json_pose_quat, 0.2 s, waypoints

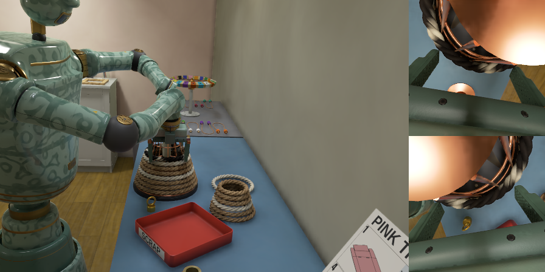R 453 94 144, -3 16 -99, 98 20 0, 110. L 423 238 144, 4 -16 -99, -98 -20 0, 110. Base. Camera 599 -1037 598, -2 95 -31, 100 4 6
{"right": {"position": [0.453, 0.094, 0.144], "rotation": [0.062, -0.632, -0.771, -0.051], "gripper": 0.110}, "left": {"position": [0.423, 0.238, 0.144], "rotation": [0.050, 0.771, -0.631, 0.065], "gripper": 0.110}, "base": [0.000, 0.000, 0.000]}

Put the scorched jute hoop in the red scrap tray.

{"right": {"position": [0.451, 0.100, 0.145], "rotation": [0.064, -0.633, -0.770, -0.054]}, "left": {"position": [0.424, 0.231, 0.145], "rotation": [0.053, 0.772, -0.629, 0.068]}}
